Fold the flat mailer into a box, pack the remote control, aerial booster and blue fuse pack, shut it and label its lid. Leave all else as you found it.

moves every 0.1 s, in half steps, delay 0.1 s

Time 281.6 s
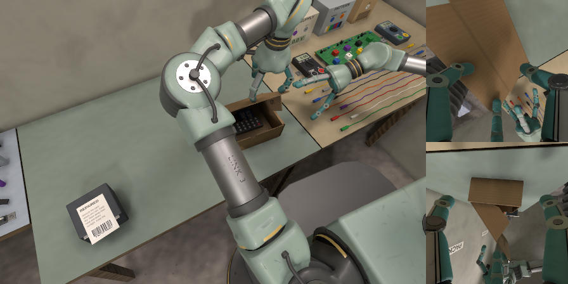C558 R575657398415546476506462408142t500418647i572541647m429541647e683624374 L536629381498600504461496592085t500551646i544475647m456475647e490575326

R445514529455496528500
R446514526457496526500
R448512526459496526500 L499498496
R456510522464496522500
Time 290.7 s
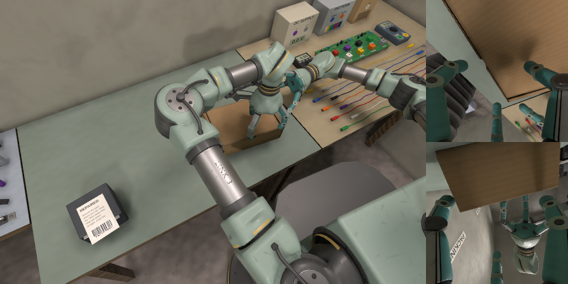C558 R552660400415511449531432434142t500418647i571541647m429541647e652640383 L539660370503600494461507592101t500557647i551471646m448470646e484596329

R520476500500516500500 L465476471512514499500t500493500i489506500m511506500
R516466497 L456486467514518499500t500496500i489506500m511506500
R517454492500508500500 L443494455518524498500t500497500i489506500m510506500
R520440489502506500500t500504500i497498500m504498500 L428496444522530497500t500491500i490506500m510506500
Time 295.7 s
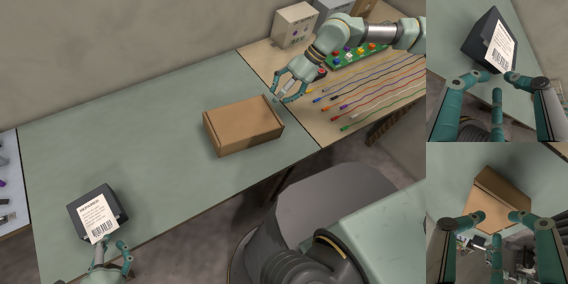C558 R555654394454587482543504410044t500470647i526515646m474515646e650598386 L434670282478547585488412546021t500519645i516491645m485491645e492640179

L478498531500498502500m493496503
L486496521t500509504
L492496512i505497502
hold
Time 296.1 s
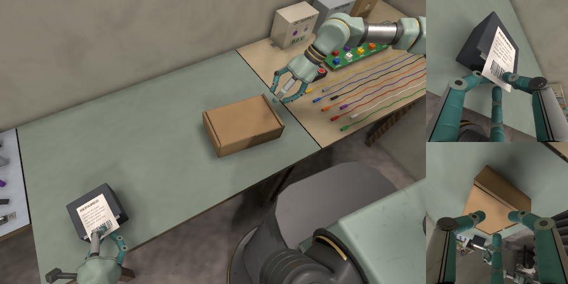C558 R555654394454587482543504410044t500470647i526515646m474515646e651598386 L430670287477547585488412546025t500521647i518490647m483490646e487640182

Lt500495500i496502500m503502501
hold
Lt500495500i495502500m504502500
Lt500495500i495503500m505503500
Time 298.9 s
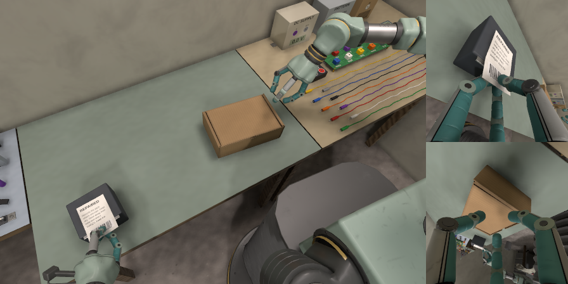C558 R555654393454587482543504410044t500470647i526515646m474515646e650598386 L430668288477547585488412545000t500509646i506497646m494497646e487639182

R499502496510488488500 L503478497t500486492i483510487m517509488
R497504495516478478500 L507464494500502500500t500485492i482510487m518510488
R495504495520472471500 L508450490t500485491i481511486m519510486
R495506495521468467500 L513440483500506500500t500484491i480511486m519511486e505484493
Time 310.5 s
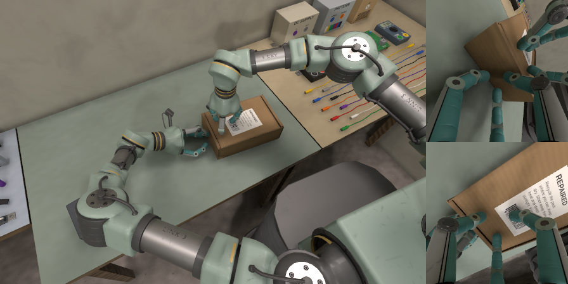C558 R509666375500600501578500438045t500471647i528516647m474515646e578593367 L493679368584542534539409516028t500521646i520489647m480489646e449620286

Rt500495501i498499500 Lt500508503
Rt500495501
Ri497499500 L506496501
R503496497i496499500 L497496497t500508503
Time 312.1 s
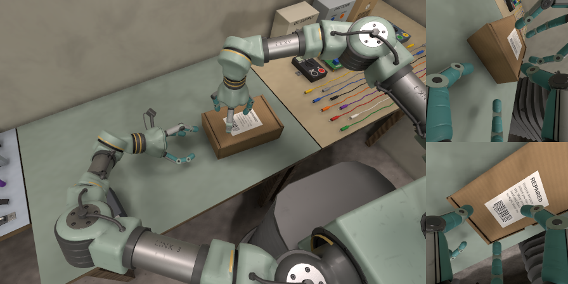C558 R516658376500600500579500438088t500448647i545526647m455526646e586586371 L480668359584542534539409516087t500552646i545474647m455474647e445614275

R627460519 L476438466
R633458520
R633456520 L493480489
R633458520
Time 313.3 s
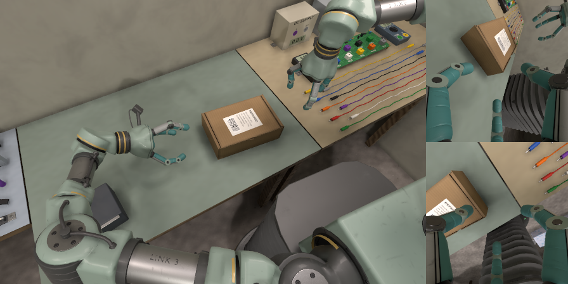C558 R573640386500600500579500438088t500448647i545526647m455526646e643570378 L475656353584542534539409516088t500552646i545474647m455474647e444609268

hold
R510496500
hold
hold
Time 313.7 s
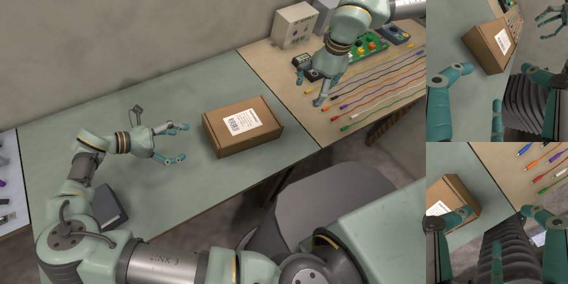C558 R578639386500600500579500438088t500448647i545526647m455526646e648569377 L475657353584542534539409516088t500552646i545474647m455474647e444609268

hold
hold
hold
hold
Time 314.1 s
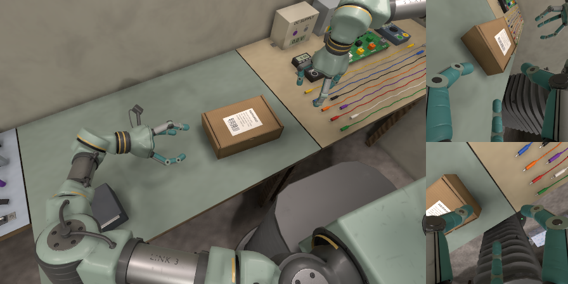C558 R579639386501600500579500438088t500448647i545526647m455526646e648569377 L475657353584542534539409516088t500552646i545474647m455474647e444609268

hold
hold
hold
hold
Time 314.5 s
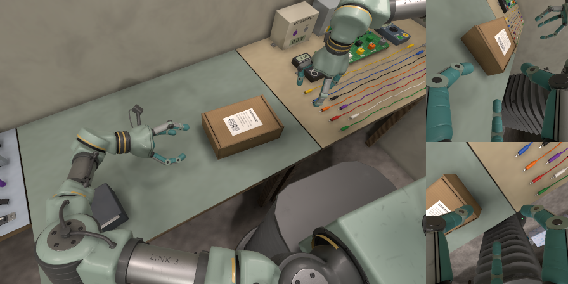C558 R579639386501600500579500438088t500448647i545526647m455526646e648569377 L475657353584542534539409516088t500552646i545474647m455474647e444609268

done
